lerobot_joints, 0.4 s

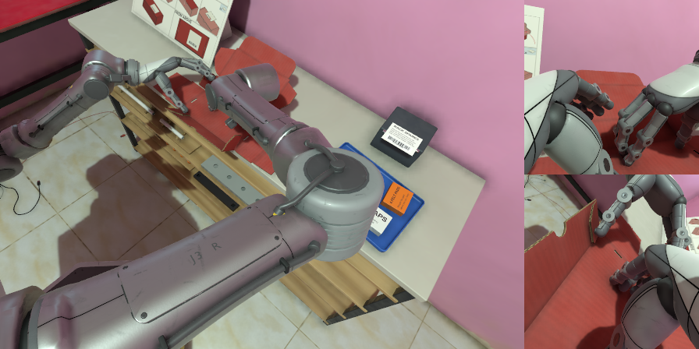R joints 79 36 -88 92 89 -32 -27, 673 38 776, 23 4 -97, -4 100 3, 97, tips 9 -6 134, 24 109 136, 6 107 135, -12 109 131. L joints 11 19 -12 116 40 -45 30, 646 131 818, 31 -74 -60, -90 -2 -44, 96, tips 10 4 134, 25 -109 135, 7 -109 135, -11 -109 131. Torso joints 616. Base. Camera 280 -366 1372, 45 30 -84, 66 -75 9
{"right_j1.pos": 79.0, "right_j2.pos": 36.3, "right_j3.pos": -87.9, "right_j4.pos": 92.3, "right_j5.pos": 88.6, "right_j6.pos": -31.8, "right_j7.pos": -26.7, "right_grip.pos": 94, "right_thumb_x.pos": 9.4, "right_thumb_y.pos": -5.6, "right_thumb_z.pos": 134.0, "right_index_x.pos": 24.3, "right_index_y.pos": 108.7, "right_index_z.pos": 136.0, "right_middle_x.pos": 6.4, "right_middle_y.pos": 107.3, "right_middle_z.pos": 135.5, "right_ring_x.pos": -11.6, "right_ring_y.pos": 109.0, "right_ring_z.pos": 131.0, "left_j1.pos": 11.2, "left_j2.pos": 18.8, "left_j3.pos": -11.9, "left_j4.pos": 116.1, "left_j5.pos": 39.7, "left_j6.pos": -44.5, "left_j7.pos": 29.7, "left_grip.pos": 93, "left_thumb_x.pos": 9.6, "left_thumb_y.pos": 3.8, "left_thumb_z.pos": 134.3, "left_index_x.pos": 24.7, "left_index_y.pos": -108.6, "left_index_z.pos": 135.3, "left_middle_x.pos": 6.5, "left_middle_y.pos": -108.9, "left_middle_z.pos": 135.2, "left_ring_x.pos": -11.1, "left_ring_y.pos": -109.4, "left_ring_z.pos": 131.1, "t1.pos": 616.3, "forward.pos": 0.0, "left.pos": 0.0, "turn_left.pos": 0.0}

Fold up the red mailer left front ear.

{"right_j1.pos": 77.7, "right_j2.pos": 36.2, "right_j3.pos": -87.3, "right_j4.pos": 91.4, "right_j5.pos": 90.4, "right_j6.pos": -31.1, "right_j7.pos": -29.4, "right_grip.pos": 79, "right_thumb_x.pos": 9.4, "right_thumb_y.pos": 0.9, "right_thumb_z.pos": 135.1, "right_index_x.pos": 24.3, "right_index_y.pos": 107.7, "right_index_z.pos": 136.0, "right_middle_x.pos": 6.4, "right_middle_y.pos": 106.4, "right_middle_z.pos": 135.5, "right_ring_x.pos": -11.2, "right_ring_y.pos": 109.6, "right_ring_z.pos": 131.4, "left_j1.pos": 11.2, "left_j2.pos": 18.8, "left_j3.pos": -11.9, "left_j4.pos": 116.0, "left_j5.pos": 39.8, "left_j6.pos": -44.5, "left_j7.pos": 29.7, "left_grip.pos": 96, "left_thumb_x.pos": 9.7, "left_thumb_y.pos": 6.6, "left_thumb_z.pos": 133.3, "left_index_x.pos": 24.5, "left_index_y.pos": -108.2, "left_index_z.pos": 135.7, "left_middle_x.pos": 6.8, "left_middle_y.pos": -108.3, "left_middle_z.pos": 135.8, "left_ring_x.pos": -11.1, "left_ring_y.pos": -110.0, "left_ring_z.pos": 130.7, "t1.pos": 615.6, "forward.pos": 0.0, "left.pos": 0.0, "turn_left.pos": 0.0}
